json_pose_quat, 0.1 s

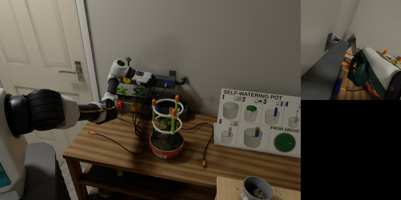R 431 -684 226, -1 -48 -88, -57 -72 40, 0, tips 16 37 106, 19 53 108, 7 45 63, -10 43 56, -22 41 51. Base. Camera -561 -291 823, 79 -30 -54, -36 -93 0
{"arm": {"position": [0.431, -0.684, 0.226], "rotation": [0.239, 0.924, -0.290, 0.071], "gripper": 0.000, "thumb": [0.016, 0.037, 0.106], "index": [0.019, 0.053, 0.108], "middle": [0.007, 0.045, 0.063], "ring": [-0.010, 0.043, 0.056], "little": [-0.022, 0.041, 0.051]}, "base": [0.000, 0.000, 0.000]}

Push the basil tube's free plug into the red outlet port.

{"arm": {"position": [0.430, -0.683, 0.224], "rotation": [0.238, 0.925, -0.289, 0.068], "thumb": [0.020, 0.055, 0.095], "index": [0.023, 0.035, 0.095], "little": [-0.021, 0.042, 0.052]}}
